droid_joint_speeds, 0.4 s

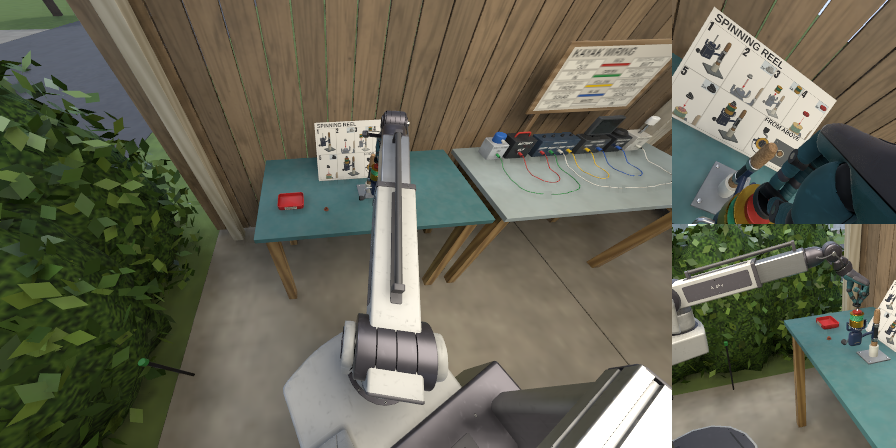R joints 36 102 159 1 -65 -1, 653 -422 282, 0 0 -100, 82 -57 0, 4, tips 15 39 121, 24 58 122, 8 57 123, -8 29 64, -17 31 57. Torso joints 670. Base. Camera 21 132 826, 56 -31 -77, -48 -88 0

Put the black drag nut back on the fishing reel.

[0.01, -0.01, 0.006, 0.01, 0.00, 0.01, 1.00, 0.000, 0.005, -0.002, 0.000, 0.000, 0.000, 0.001, -0.005, -0.002, 0.000, 0.000, 0.000, 0.000, 0.000, 0.000, 0.000, 0.000, 0.000, 0.000]
